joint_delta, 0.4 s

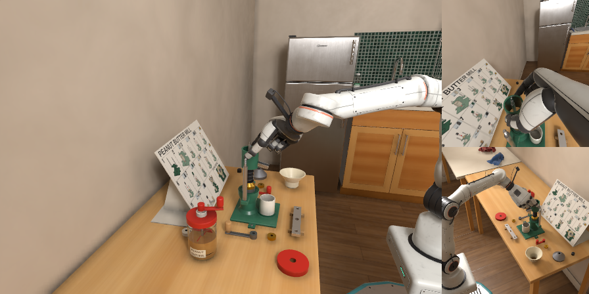R joints -26 9 89 -80 86 118, 701 92 241, 67 0 -74, 1 -100 0, 32, tips 20 31 177, 21 102 178, 9 64 89, -14 61 80, -31 60 72. Torso joints 305. Base. Camera 545 945 568, 28 -90 -34, -96 -29 -1

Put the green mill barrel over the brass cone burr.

R499507557501456570485t503528494i504472492m500500500r500500500l501500500 B500500500
